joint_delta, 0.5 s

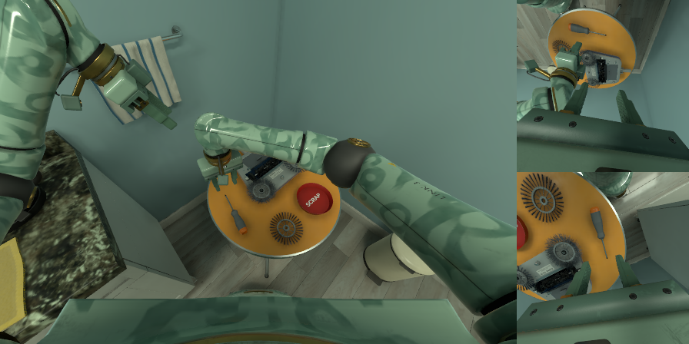R joints 75 -7 -82 71 106 -113 -95, 434 103 955, 0 1 -100, -47 88 1, 46. L joints 66 43 -30 107 133 -135 -141, 485 218 1165, 21 -40 -89, 88 48 0, 52. Torso joints 379. Base. Head 0 52. Camera 127 0 1409, 61 0 -79, 0 -100 0

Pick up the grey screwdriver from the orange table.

R517508493537500495531500 L567574408531480632439500 T447
